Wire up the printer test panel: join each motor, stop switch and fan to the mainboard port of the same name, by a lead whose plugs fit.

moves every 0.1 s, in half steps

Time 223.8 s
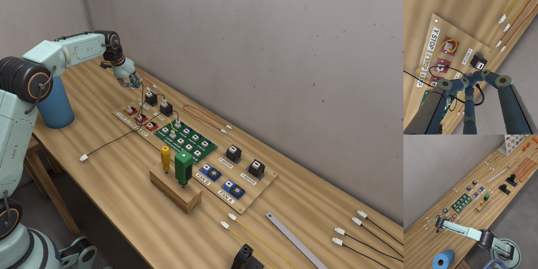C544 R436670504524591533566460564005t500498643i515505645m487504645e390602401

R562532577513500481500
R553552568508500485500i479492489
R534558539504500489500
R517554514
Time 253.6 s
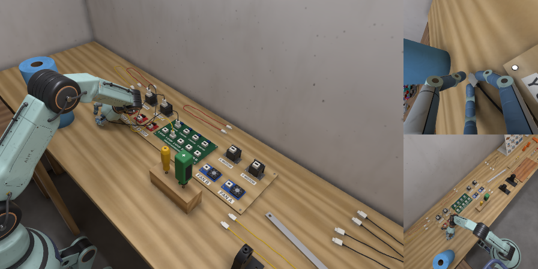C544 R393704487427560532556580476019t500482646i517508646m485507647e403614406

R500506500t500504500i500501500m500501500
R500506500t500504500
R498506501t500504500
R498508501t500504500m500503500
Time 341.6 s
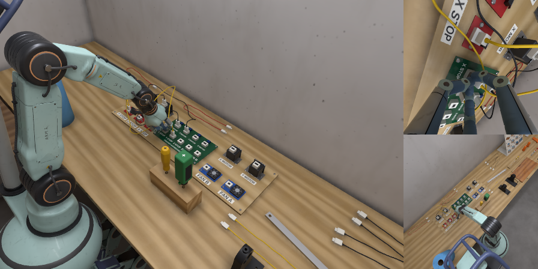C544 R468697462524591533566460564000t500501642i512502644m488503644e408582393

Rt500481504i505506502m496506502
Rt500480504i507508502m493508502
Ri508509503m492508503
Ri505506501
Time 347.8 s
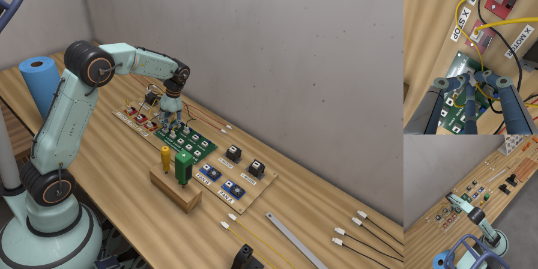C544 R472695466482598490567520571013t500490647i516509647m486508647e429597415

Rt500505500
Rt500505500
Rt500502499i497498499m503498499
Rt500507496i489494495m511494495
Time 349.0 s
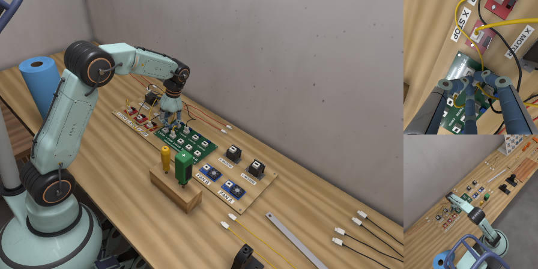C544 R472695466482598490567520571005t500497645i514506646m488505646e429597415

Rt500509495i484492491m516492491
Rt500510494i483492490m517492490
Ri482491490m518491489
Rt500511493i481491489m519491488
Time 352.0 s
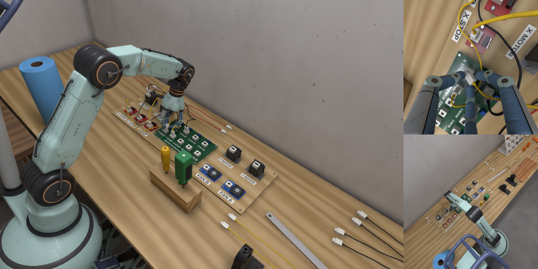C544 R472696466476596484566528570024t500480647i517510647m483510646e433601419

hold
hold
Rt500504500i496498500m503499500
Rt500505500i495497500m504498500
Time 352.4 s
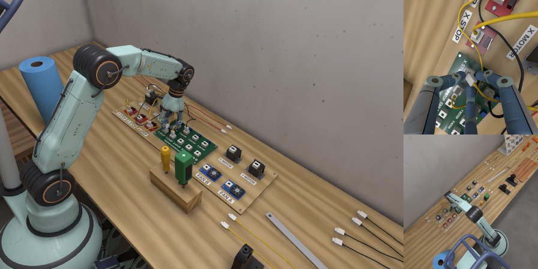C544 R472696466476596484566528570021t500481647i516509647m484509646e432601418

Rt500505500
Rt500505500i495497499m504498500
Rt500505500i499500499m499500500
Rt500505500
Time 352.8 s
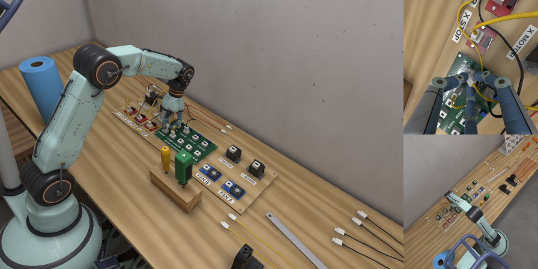C544 R472696466476596484566528570015t500487647i514508647m485508647e432601418

Rt500505497i492495496m507496496
Rt500511494i483490491m516491492
Rt500516490i477486485m523487486
Ri477488485m523488486
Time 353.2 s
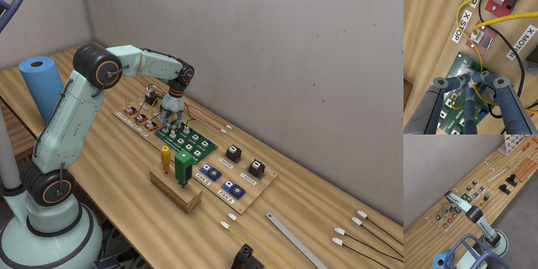C544 R472696466476596484566528570008t500491645i512505646m487505646e432601418

hold
Ri478489486
hold
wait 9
R499492498505500491500
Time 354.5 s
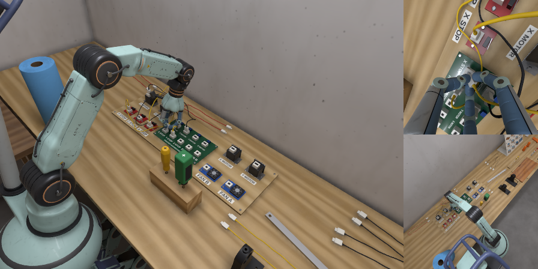C544 R472696466476596484566528570008t500491645i512505646m487505646e432601418

R496486495512500483500
R493486494519498478500
R493492494520498476500
R493494494520498476500
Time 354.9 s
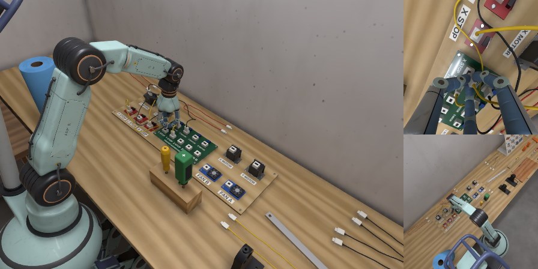C544 R471694465493600497568507573008t500491645i512505646m487505646e425593411

R491494495520500476500
R491496495520500476500
R491496495521498475500
R493496494520498476500
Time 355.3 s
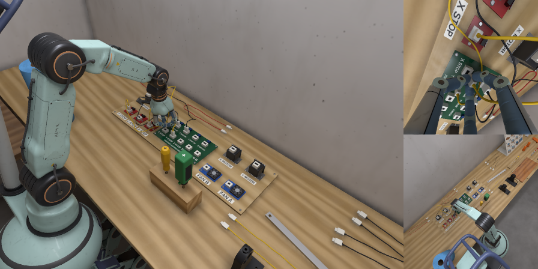C544 R470693465511599512566483573008t500491645i512505646m487505646e416586402

R493496494519500474500
R493498494519500474500
R493498494520498476500
R493498494520498476500
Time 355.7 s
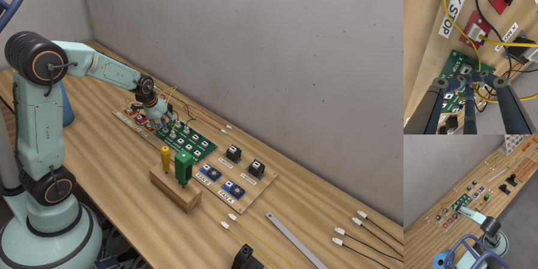C544 R469692464529592526561461569008t500491645i512505646m487505646e408583394

R493496494518498476500
R495498498513500485500
hold
R500500500500500500500
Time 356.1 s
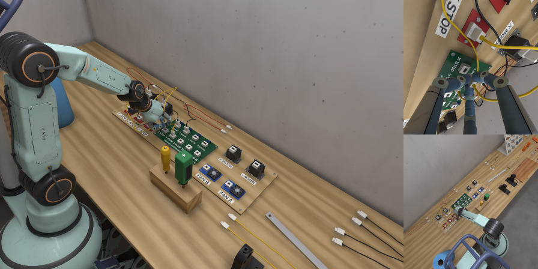C544 R469692464537587533556450566008t500491645i512505646m487505646e405581390

hold
hold
hold
R499500503 B500499500
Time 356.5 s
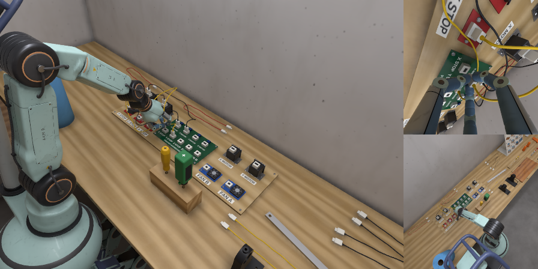C544 R469692464537587533556451566008t500491645i512505646m487505646e405581390

R497500503 B500498500
R494500505 B500496500
R491500509 B500494500
R490500511 B500492500
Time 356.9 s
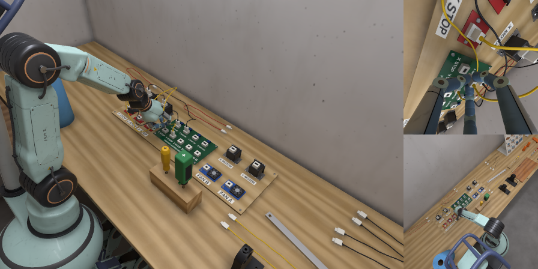C544 R468692464537587533556451566008t500491645i512505646m487505646e406581389

R488502512 B500490500
R484502514 B500489500
R483500517 B500489500
R481498520 B500487500
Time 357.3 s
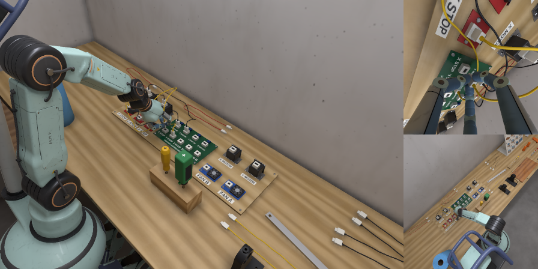C544 R468692464537587533556451566008t500491645i512505646m487505646e410581387

R481500520 B500486500
R481500520 B500485500
R477500522 B500485500
R475500523 B500484500
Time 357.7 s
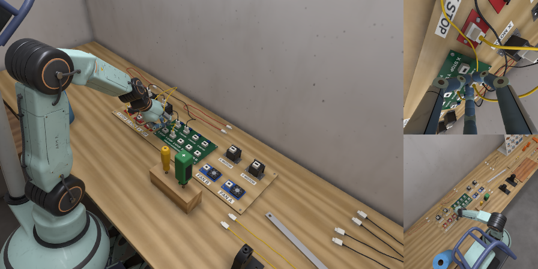C544 R468692464537587533556451566008t500491645i512505646m487505646e415582383

R475500523 B500484500
R477500522 B499484500
R476500524 B499484500
R475500523 B500483500
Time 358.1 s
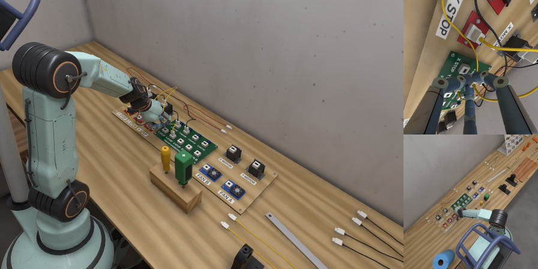C544 R468692464537587533556451566008t500491645i512505646m487505646e420582380

R479500521 B500484501
R481502522 B500485501
R481500520 B500486500
R480500518 B500487500
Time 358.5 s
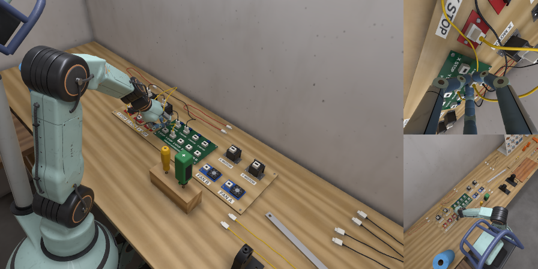C544 R468692464537587533556451566008t500491645i512505646m487505646e425583378

R482500517 B500488500
R484500514 B500490500
R486500513 B500491500
R490500511 B500492500
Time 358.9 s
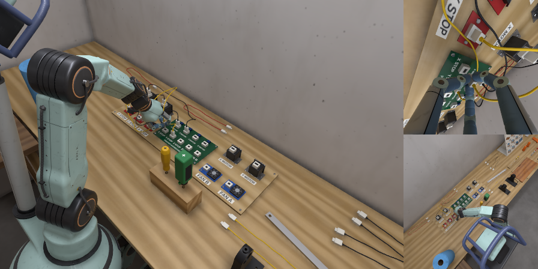C544 R468692464537587533556451567008t500491645i512505646m487505646e429583377

R493500508 B500494500
R493500508 B500495500
hold
hold
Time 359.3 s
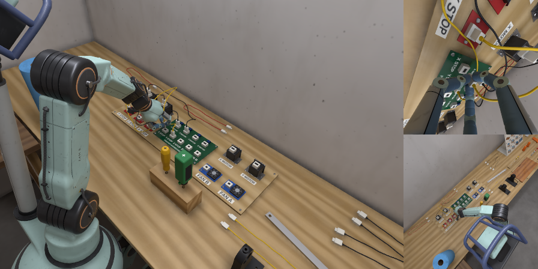C544 R469692464537587533556451567008t500491645i512505646m487505646e430584376

hold
hold
hold
R502504499495500504500
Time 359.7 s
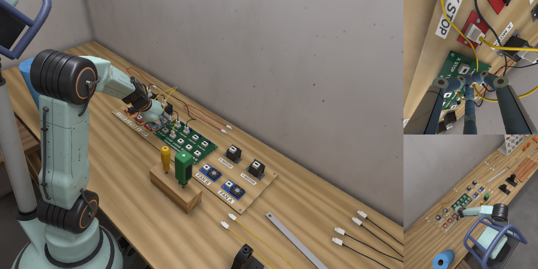C544 R468692464536587533556451567008t500491645i512505646m487505646e430584376

R502510499492500510500
R503512501490500511500
R503510501492500510500
R500508500
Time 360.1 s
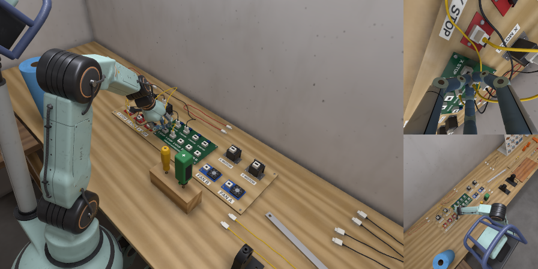C544 R469694464530592527560460570008t500491645i512505646m487505646e432585379

R500506500499500503500
hold
R500504500
R500504500
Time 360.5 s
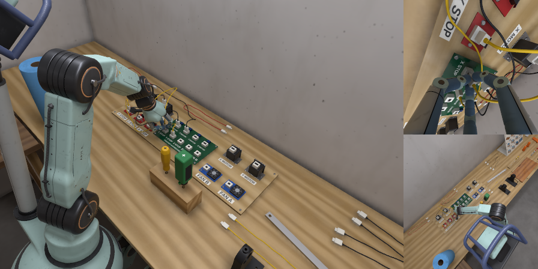C544 R469695464529592527560461570007t500492644i512505646m487505646e432585380

R500506500
hold
hold
R500506500
Ri477489485
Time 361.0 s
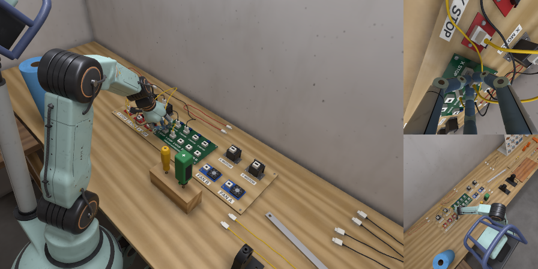C544 R469696464529592527560460570007t500493644i512505646m487505646e432585380

R500508500
R501510502
R501512502
Rt500510494m523490486
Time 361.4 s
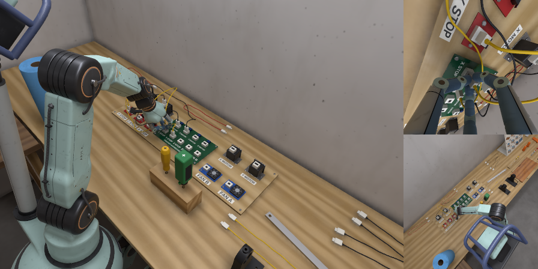C544 R469696464529592527560460569006t500494643i512505646m487504645e432585380

hold
hold
R500510500503500497500
R498512496510500489500t500508496i477488485m524491486
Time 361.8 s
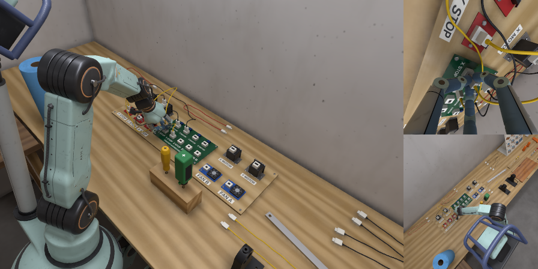C544 R469696464531590529559458569006t500494643i512505646m487504645e432585380

R499510498506500493500
R503508503491500509500
R504508505
R500510500505500496500i477489485m525491485
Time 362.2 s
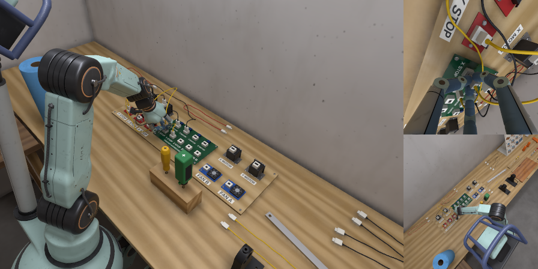C544 R469696464530591528560459569005t500494643i512505646m487505646e432585380

hold
R502508504492500506500
R504508505489500510500i476489484m524492485
R500512500506500495500
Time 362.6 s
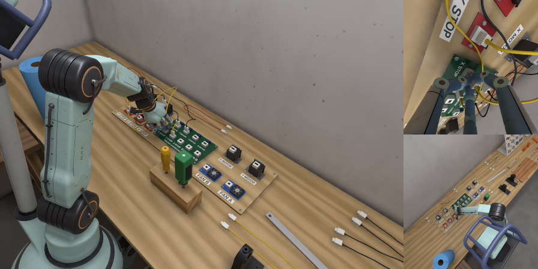C544 R469696464530591528560459569005t500495643i512505646m487505646e432585380

R497512497512500488500
R498508501502500499500
R504508505494500505500
Rt500506497i476490485m525492485
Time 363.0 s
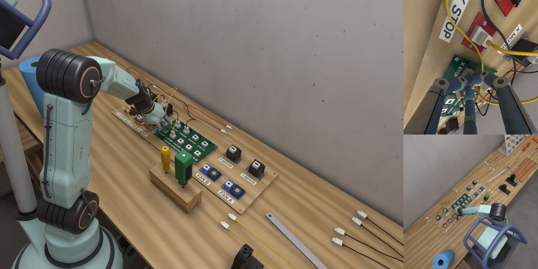C544 R468696464532590530559457568005t500495643i512505646m487505646e432585379

R501508502
R501508502498500501500
hold
hold
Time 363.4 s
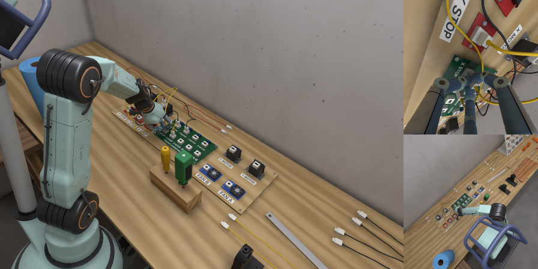C544 R468696464532590529559457568005t500495643i512505646m487505646e432585380

R503508503495500504500
R504508505488500512500
R503510503493500508500
R500514500507500492500i475491484m526493484
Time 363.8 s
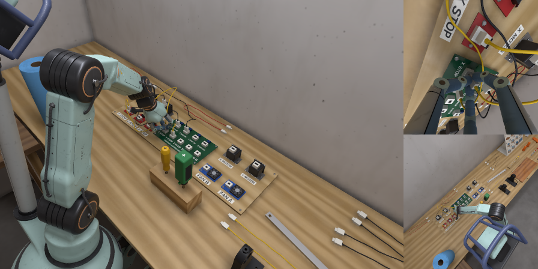C544 R469696464529592526561461570005t500495643i512505646m487505646e433585381

R497512499
R502510504492500506500t500505498
hold
R500512500505500496500
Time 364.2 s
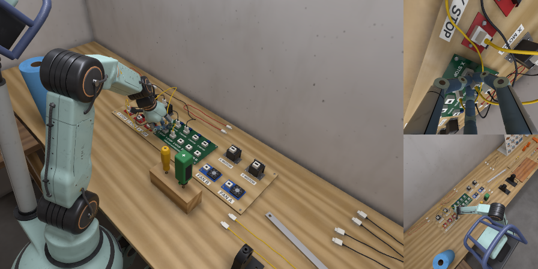C544 R469696464529592526561462570005t500495643i512505646m487506646e433585381

hold
R501510502494498505500
R505508506488498512500
R502510504497500503500
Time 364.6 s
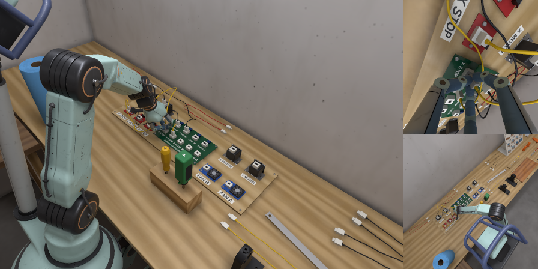C544 R469696464527593525561463570005t500495643i512505646m487506646e433585381

R500512500504500494500
R498512501504500494500t500504498i474491484m527492483
hold
hold
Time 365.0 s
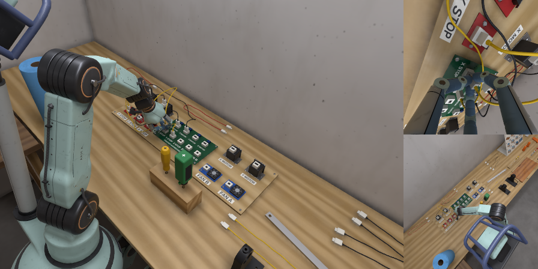C544 R468696464530591528560459569005t500495643i512506646m487506646e432585380

hold
R501510502499500503500
R503510503494500507500t500503499
R504510505491500509500
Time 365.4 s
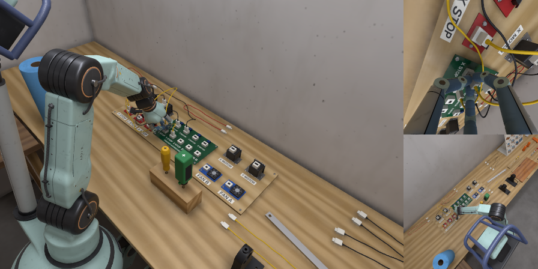C544 R469696464528593526561462570005t500495643i512505646m487506646e432585381

R501512502501500497500
R499514498511500486500
R500512500501500497500
R504510505488500512500
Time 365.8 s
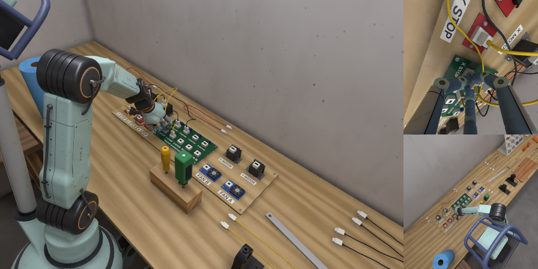C544 R469696464530592527560460569006t500495643i512506646m487506646e432585380

R503512503496500502500m528493483
R497514499510500489500t500503499
R500512500502500499500
R504510505486500513500t500502499
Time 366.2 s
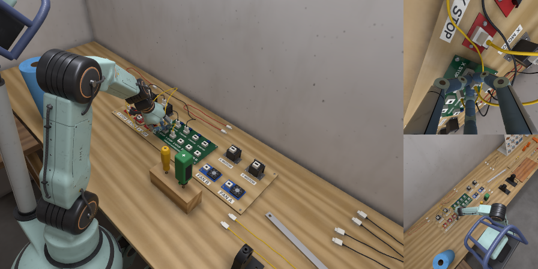C544 R469696464530591528560460569006t500494643i512506646m487506646e432585380

R504510505491500509500m528493482
R500512500503498497500
R499512498506498493500
Rt500502500
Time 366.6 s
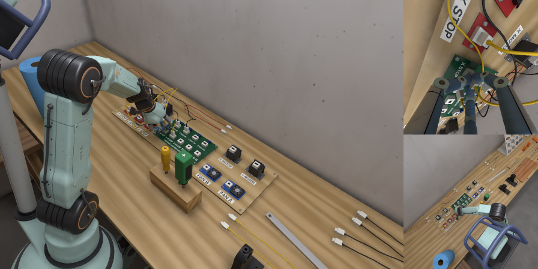C544 R468696464530591528559459569006t500494643i512505646m487506645e432585380

R501512502
R501512502i473492483
hold
hold
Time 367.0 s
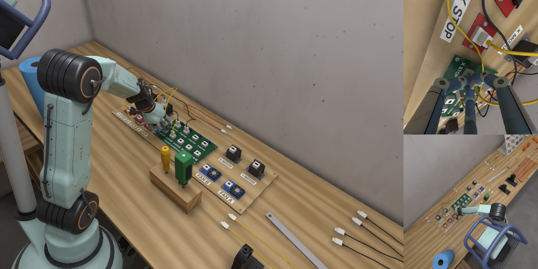C544 R468696464530591528559459569006t500494644i512505646m487506645e432585380

hold
R501494502
R501488502
R502486504m528493482
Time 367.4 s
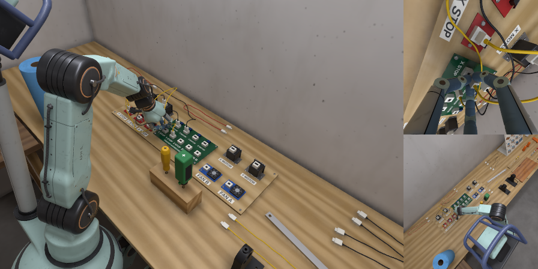C544 R469695464530591528559459569006t500493644i512505646m487506645e432585379

R500484500
R500488500
hold
hold
hold
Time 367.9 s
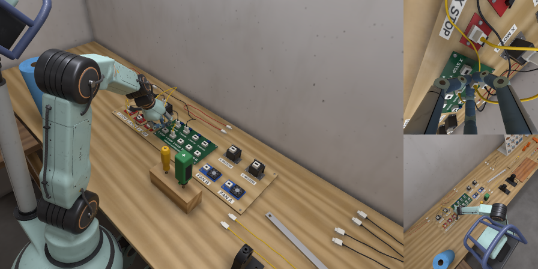C544 R469693464530591528559459569006t500493644i512505646m487506645e431584378

Ri472493483
hold
hold
R502504499497504503500t500501500i475495486m524494486
R502508499494508507500t500499500i479497489m520495489
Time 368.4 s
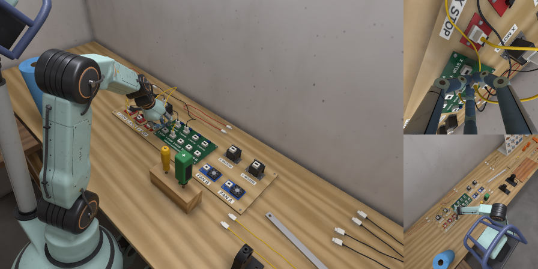C544 R469693464529592527561460569006t500493644i512505646m487506645e432584379

R502510499493508508500
R500510500494506507500i477496488m521495489
R499508498t500501500i478496488m522495488
R500506500
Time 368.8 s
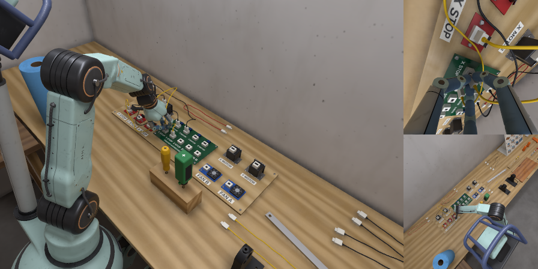C544 R469695463526594522565466568007t500492645i512505646m487505645e433586381

R500504500500502500500
R500504500
R500506500
Rt500502499i477495487m523494487
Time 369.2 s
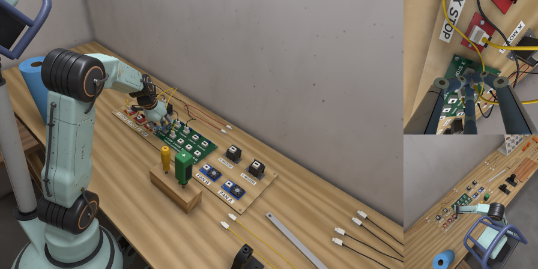C544 R469696463526594522566466567007t500492645i512505646m487505645e433586382

Rt500504498i475494485m525493485
R500504500t500505497i473493484m526492484
Rt500506497i472493483
Ri473494484m526493484
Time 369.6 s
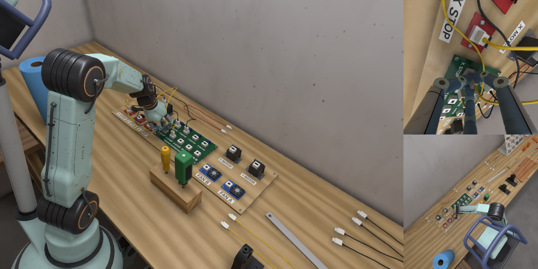C544 R469696463526594522566466567006t500493644i512505646m487505645e433586382

hold
R500506500i473493483
R500508500
R500510500
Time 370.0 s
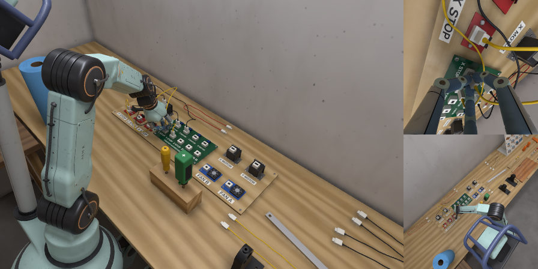C544 R469696464526594522566466567006t500494644i512505646m487506645e433586382

hold
R501512497
R501514497t500504498
R500512500
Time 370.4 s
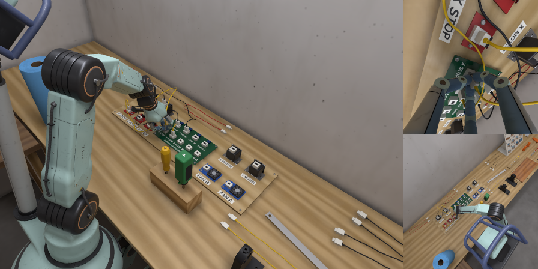C544 R469697463527594522566465567006t500494644i512506646m487506645e433586382

hold
hold
hold
R498512496506500495500
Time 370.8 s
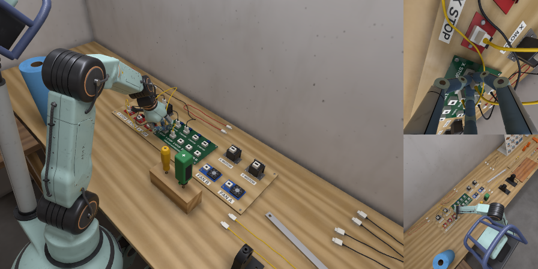C544 R469697463527594522566466567006t500494644i512505646m487506645e433586382

R498512496509500491500i472493483
R502508499496500502500t500503498
R503508503484500514500
R503510501495500504500m527492483
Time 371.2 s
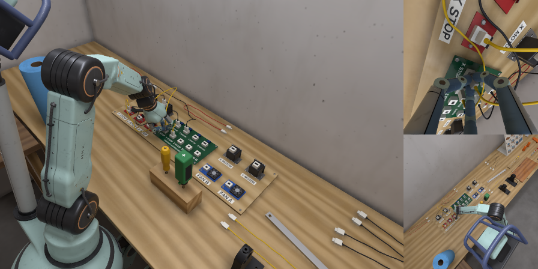C544 R469697463526594521566467567006t500494644i512506646m487506645e433586383

R498512496510500489500
R498510496501500497500t500503499
R503508501488500512500
R503510501497500503500
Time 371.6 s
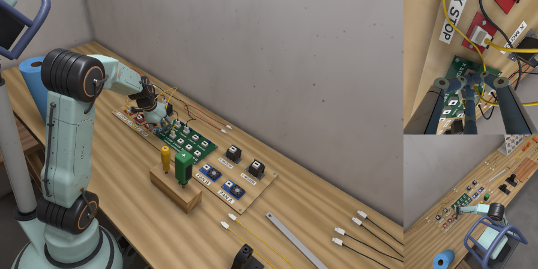C544 R469697463526594522566466567006t500494644i512505646m487506645e433586383

R498512496510500489500
R497510497507500492500
R500508500495500504500
hold
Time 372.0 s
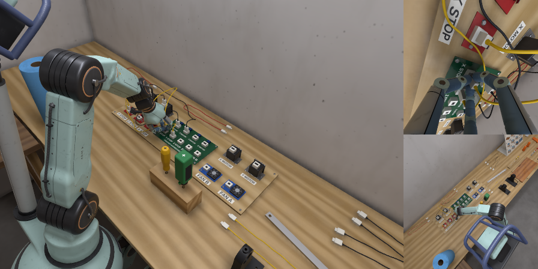C544 R469697463529593525565462566006t500494644i512505646m487506645e433586382

hold
hold
hold
hold
